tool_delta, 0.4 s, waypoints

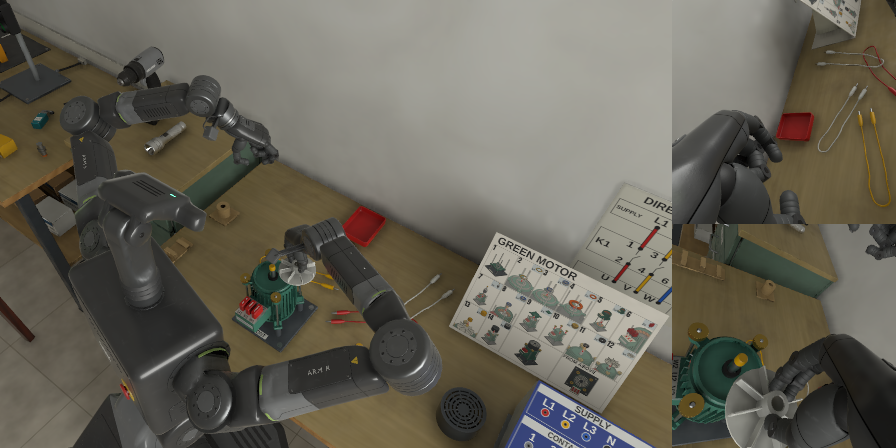R -39 960 723, 1 100 0, -43 1 90, 19, tips 15 29 124, 24 63 126, 6 62 125, -10 42 56, -22 42 51. L -157 875 963, 0 100 0, -100 0 -10, 18, tips 17 -24 106, 17 -70 108, 6 -44 74, -10 -40 66, -21 -39 60. Base. Camera 1225, 4 75 66, 100 -5 0

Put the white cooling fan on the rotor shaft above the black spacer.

R549544495500500500485t502510498i499492498m500496498r500501500l500500500 L499501500500500500501t500500500i500500500m500500500r500500500l500500499 B500500500
